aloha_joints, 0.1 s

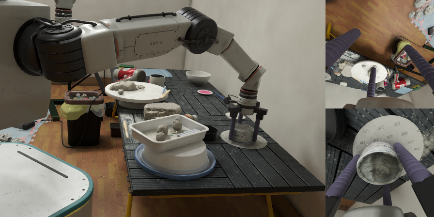R joints 105 21 10 44 2 -72 66, 767 -438 20, 0 0 -100, 82 57 0, 87. L joints 141 57 47 121 84 96 -158, 494 257 231, 0 0 -100, 0 100 0, 116. Torso joints 213. Camera -447 -851 529, 79 51 -33, 57 -82 9
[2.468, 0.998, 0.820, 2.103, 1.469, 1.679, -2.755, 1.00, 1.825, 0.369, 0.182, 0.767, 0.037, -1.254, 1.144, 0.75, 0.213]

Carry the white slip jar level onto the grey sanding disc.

[2.468, 0.998, 0.820, 2.104, 1.469, 1.679, -2.755, 1.00, 1.818, 0.368, 0.184, 0.755, 0.041, -1.262, 1.145, 0.94, 0.213]
